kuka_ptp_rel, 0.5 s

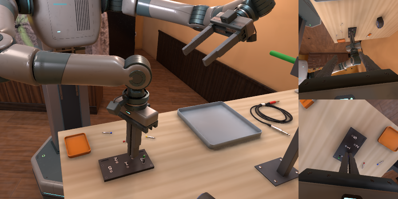R joints 77 15 -83 73 -103 89 -43, 698 -53 35, 0 -1 -100, -98 -18 0, 5. L joints 80 39 -59 70 125 -89 115, 691 168 303, -14 -81 -57, 99 -17 0, 90. Torso joints 681. Camera 1105 -337 499, -68 55 -49, 60 80 7

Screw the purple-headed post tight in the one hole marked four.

R: PTP_REL {A1 -2.26, A2 -0.30, A3 4.11, A4 -0.37, A5 -2.74, A6 2.55, A7 59.76}
R: GRIP(0.0)
